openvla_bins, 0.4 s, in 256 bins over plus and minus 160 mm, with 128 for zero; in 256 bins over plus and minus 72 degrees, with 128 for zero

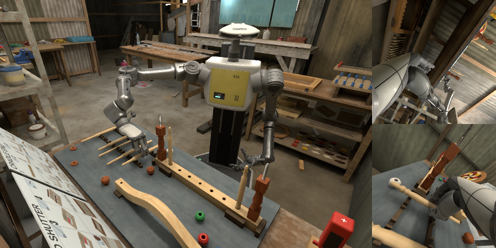R -200 134 919, 20 93 30, 72 7 -69, 13, tips 16 35 134, 26 64 136, 7 64 135, -11 43 65. L 320 201 1205, -62 -63 -47, 51 -77 37, 104, tips 9 10 133, 25 -112 135, 6 -113 135, -11 -113 131. Base. Camera 1395, 2 -87 -49

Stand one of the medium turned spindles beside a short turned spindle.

131 79 82 128 128 128 1 127 128 129 128 128 128 128 128 128 128 129 126 128 128 128 128 128 128 255 128 128 128 128 128 128 128 128 128 128 128 128 128 128 128
